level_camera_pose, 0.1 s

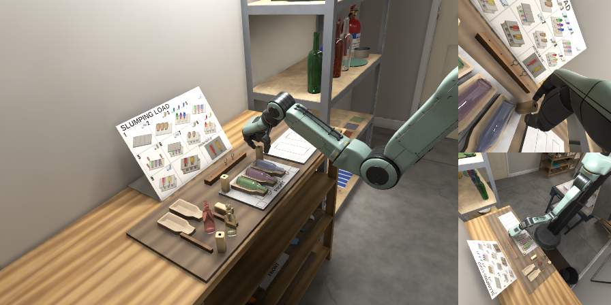R 57 615 1078, 17 94 29, -79 -5 62, 20, tips 20 29 149, 20 84 150, 8 52 90, -13 48 80. Base. Camera 697, -5 50 86, 100 10 0
R514654519517594529421495562020t500500500i500500500m500500500r500500500 B500500500

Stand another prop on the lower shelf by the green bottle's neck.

R513648517518594529421496561022t500498500
